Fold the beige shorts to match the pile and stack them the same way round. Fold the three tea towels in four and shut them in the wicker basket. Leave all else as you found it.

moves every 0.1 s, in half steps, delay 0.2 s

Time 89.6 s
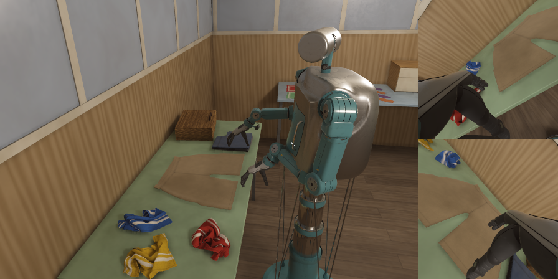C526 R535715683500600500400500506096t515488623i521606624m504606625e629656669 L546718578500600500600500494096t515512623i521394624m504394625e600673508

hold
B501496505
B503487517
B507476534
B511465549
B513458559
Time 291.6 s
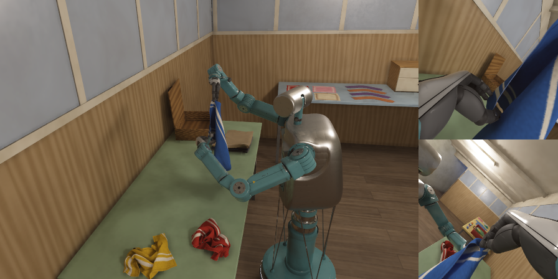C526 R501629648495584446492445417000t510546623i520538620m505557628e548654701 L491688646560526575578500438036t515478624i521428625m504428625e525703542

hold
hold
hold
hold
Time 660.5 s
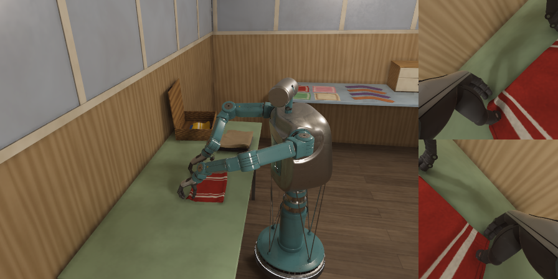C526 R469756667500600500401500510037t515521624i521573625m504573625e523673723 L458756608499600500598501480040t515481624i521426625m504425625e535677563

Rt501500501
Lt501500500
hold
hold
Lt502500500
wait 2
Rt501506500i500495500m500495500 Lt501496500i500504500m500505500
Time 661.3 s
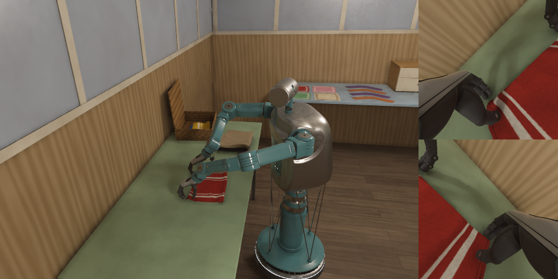C526 R469756667500600500401500510037t514521625i521573625m504573625e523673723 L458756608500600500598500480040t514481624i521426625m504425625e535677563

R499508503
Ri500495500m500495500 Li500504500m500505500
Rt501506500i500495500m500495500 Lt501496500i500504500m500505500
Rt500506500i500495500m500495500 Li500504500m500505500
R498510501i500495500m500495500 Lt501496500i500504500m500505500
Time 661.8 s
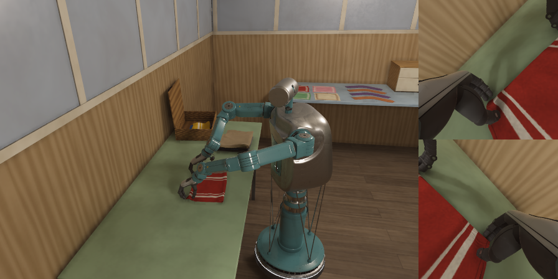C526 R469756667500600499400500510028t515525625i521568625m504568625e523673723 L458756608500600500598500480034t514479624i521430625m504431625e535677563

Rt500506500i500495500m500495500 Lt501496500i500504500m500506500
R498508501t501506499i500495500m500495500 Lt501496500i500504500m500505500
Rt501507499i500495500m500495500 Lt501496500i500504500m500506500
Rt501507500i500495500m500495500 Lt500495500i500504500m500506499
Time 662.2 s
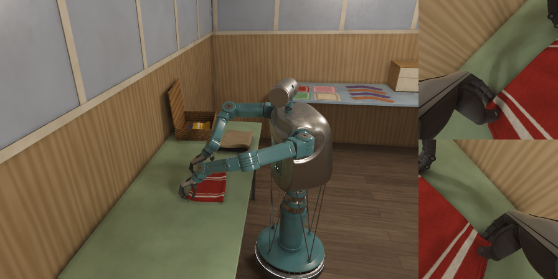C526 R469756667500600499401500510018t514529625i521562625m504562625e523673723 L458756608500600500598500480027t515477624i521435625m504437626e535677563

Rt500505500i500494500m500495500 L499510498i500504500m500506500
R499510503t500505500i500494500m500495500 Lt500495500i500504500m500505500
R499510503t500507500i500494500m500495500 Lt501495500i500504500m500505500
Rt500502499i500493499m500494500 Lt501495500i500505500m500506500
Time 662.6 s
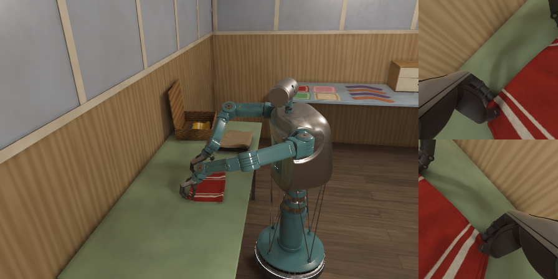C526 R469756667500600500401500510007t515534625i521557626m504556625e523673723 L458756608500600500598500480018t514474624i521439625m504444625e535677563

Ri500493498m500494499 Lt501494500i500505500m500505500
Ri500493498m500494499 Lt500494500i500505500m500505500
Rt502518495i498490496m501496497 Lt500494500i500505500m500504500
Rt504533487i497482491m501493495 Lt500494500i500505500
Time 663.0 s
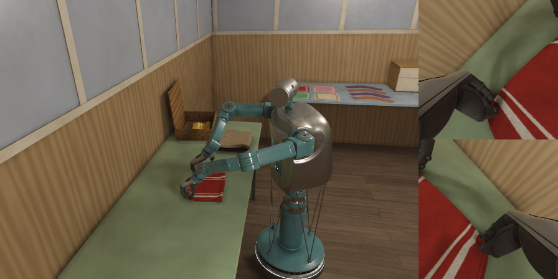C526 R469756667500600499401500510002t515534625i522551626m504550626e523673723 L458756608500600500598500480008t515470624i521445625m504450626e535677563

Rt506543479i496475486m501489493 Lt500499500i500505499
Rt506541479 Li500506499m500502499
Lt502484495i499510496m501507496
Lt504470488i498517492m501511494
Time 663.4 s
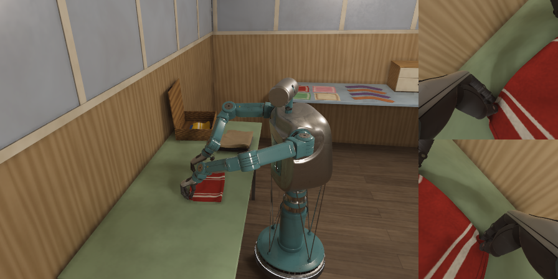C526 R469756667499600500401500510000t515538625i522552626m505551625e523673723 L458756608499600500598501480002t515467625i521450625m504451626e535677563

Lt505460480i497523487m502514491
hold
Lm500515491
hold
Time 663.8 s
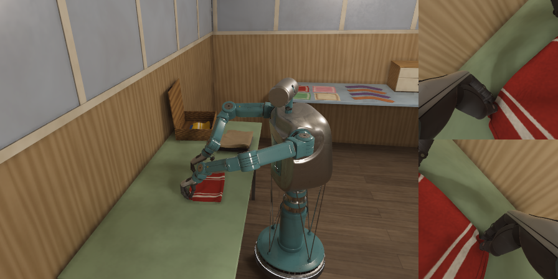C526 R469756667500600500401500510000t515538625i522552626m506551626e523673723 L458756608499600500598501480000t515465624i521452625m505452626e535677563

Lm502513492
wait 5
L499512498
hold
R498512501
L500510500
R500510500
hold
Li497524487
hold
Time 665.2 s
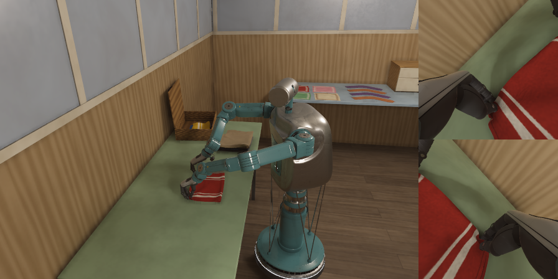C526 R469756667500600500401500510000t515538625i522552626m506551626e523673723 L458756608499600500598501480000t515465624i521451625m504453626e535677563

L499512498
Lt505461480
hold
R500506500 L502508499
R501502502 L502502499
R503492501 L504494498
R504482500 L505484497
R505474497 L505474497
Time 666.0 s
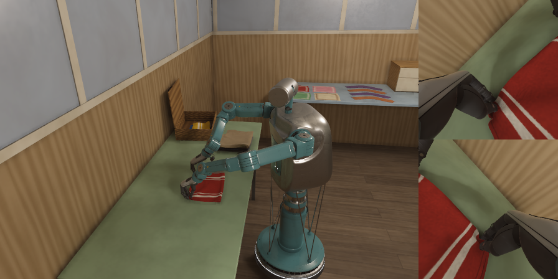C526 R469756667500600500401500510000t515538625i522552626m506551626e523673723 L458756608499600500598501480000t515465624i521452625m504453626e535677563

R508472498 L508472498
R510474497 L510474497
R511476499 L513476498
R513478498 L514478498
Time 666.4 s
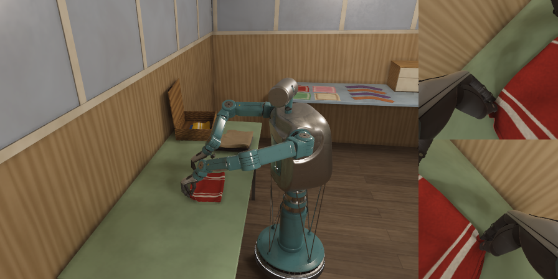C526 R470751667500600500401500510000t515538625i522552626m506551626e523670725 L460751607499600500598501480000t515465624i521452625m504453626e536674560

R514478498 L513476498
R514476498 L513476498
R514476498e503480505 L514478498
R515476499e502478504 L515478499e507478488
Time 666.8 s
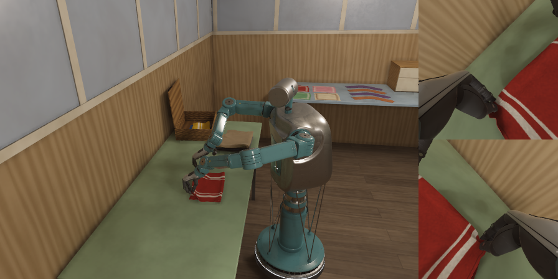C526 R473746667500600500401500510000t515538625i522552626m506551626e524667726 L462746607499600500598501480000t515465624i521452625m504453626e537670557

R515478499e504478503 L514478498
R513480498e503484501 L513478498
R510484497e503492505 L511484499
R506492499e501494502 L506492499
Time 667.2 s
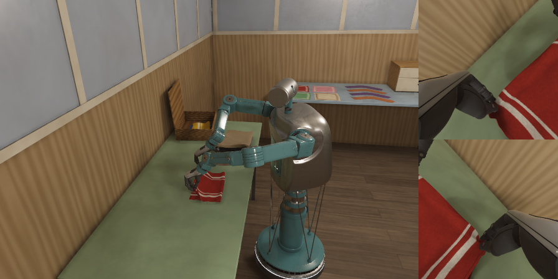C526 R476740667500600500401500510000t515538625i522552626m506551626e525663727 L465741607499600500598501480000t515465624i521452625m504453626e539666554

Re501496502
L502500499
hold
R500500500
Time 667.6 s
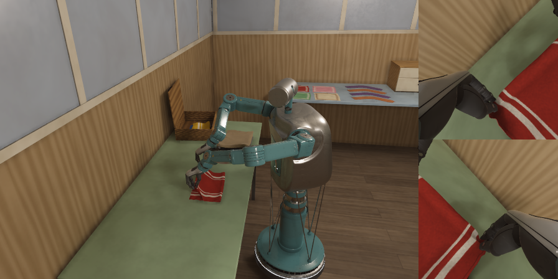C526 R477738666500600500401500510000t515538625i522552626m506551626e525661728 L467738607499600500598501480000t515465624i521452625m504453626e539665553

hold
R504498500 L503498501
R509494500 L509494500
R517488498501502502500 L517488498501500502500
R525484497 L524482495
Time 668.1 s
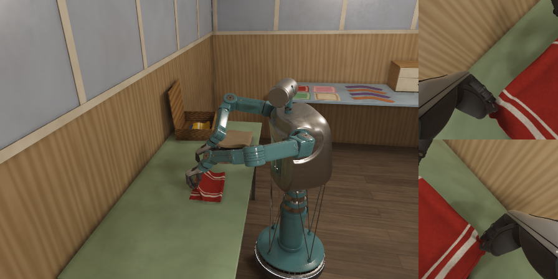C526 R478738666500600500401500510000t515538625i522552626m506551626e525661728 L467738607499600500598501480000t515465624i521452625m504453626e540665553

R527480496501502502500 L529480495501500502500
R528480498501502502500 L530480497
R528480498501502502500 L530480497501500502500
R530480497501502502500 L530478497501500502500
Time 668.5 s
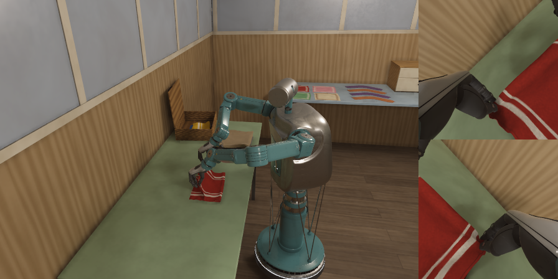C526 R482735666498600500401498511000t515538625i522552626m506551626e526659729 L472735606498600501598502480000t515465624i521452625m504453626e542663549

R530480497501502502500 L530480497
R530480499499502503500 L530480497501500502500
R530482499501502502500 L530480497
R530482497501502502500e505482496 L531482496501500502500e517486481
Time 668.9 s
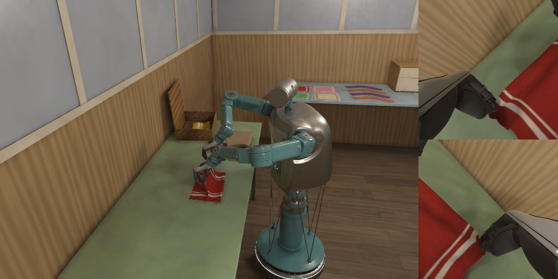C526 R489730665497600501401497513000t515538625i522552626m506551626e526656730 L478730605497600501598503480000t515465624i521452625m504453626e546660544

R531484496501502502500e504480494 L531486496e516488483
R532486498 L533486495e515490486
R531488496 L534488497498500501500
R531490496 L533490495
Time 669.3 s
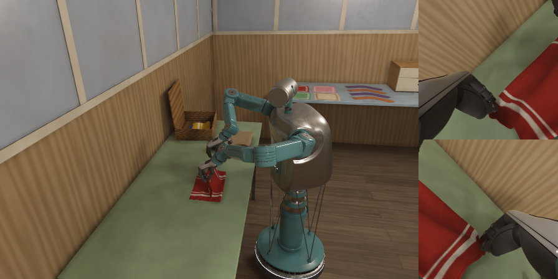C526 R495726665495600501401495514000t515538625i522552626m506551626e527653729 L485727604495600502598505481000t515465624i521452625m504453626e550658540

R533490495500500500500 L533490495501500502500
R534490497501500502500 L535490494
R534492497 L536490496
R534492497 L533492495
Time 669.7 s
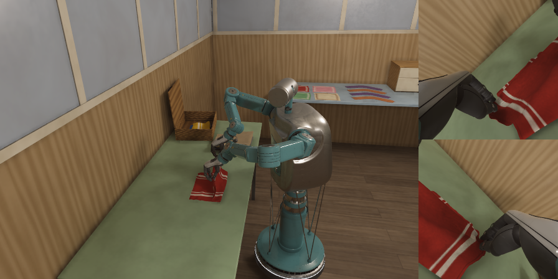C526 R502724664494600501401494514000t515538625i522552626m506551626e527651729 L492724604494600501598506481000t515465624i521452625m504453626e553657536

R531496496 L531496496
R530504497 L530504497
R513510500e499498494 L515510499e502498499
R491516504 L490516503
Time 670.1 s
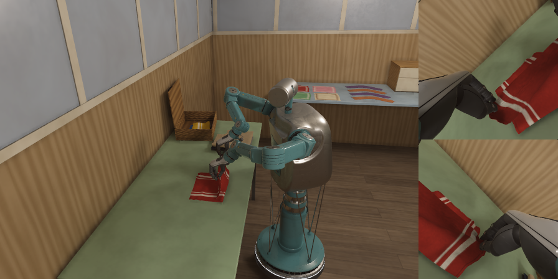C526 R509722664493600501401493514000t515538625i522552626m506551626e527650727 L499722603494600501598507481000t515465624i521452625m504453626e557657533

R474518506499500498500 L472518507499500498500
R468518507 L468520507
R468518507499500498500 L469518506499500498500
R469518506 L469518506
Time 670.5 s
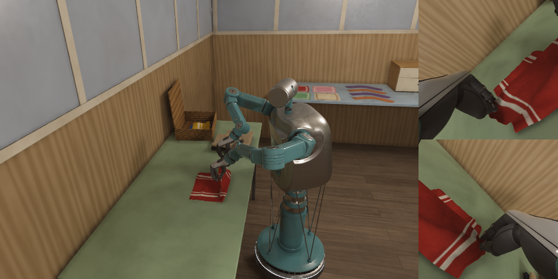C526 R509725664494600501401494514000t515538625i522552626m506551626e527651727 L499725603494600501598506481000t515465624i521452625m504453626e556658534

R469520506 L469520506
R469522506499500498500 L471520505499500498500
R471522505 L471522505
R471520505501500497500 L471522505501500497500
